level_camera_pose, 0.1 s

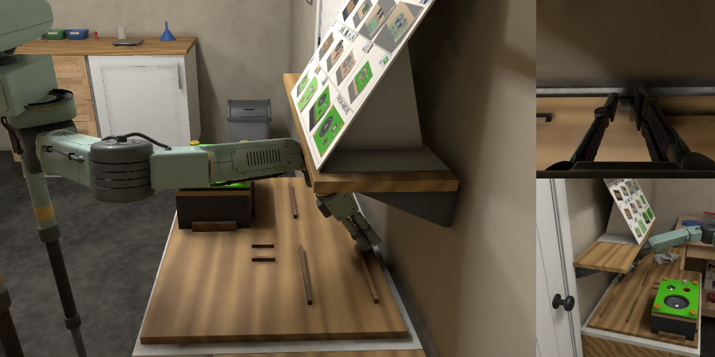R 220 544 833, 58 82 1, 2 0 -100, 25. Base. Camera 590, 0 44 90, 100 0 0
R555636458558582501502500400025 B500500500

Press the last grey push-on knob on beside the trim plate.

hold
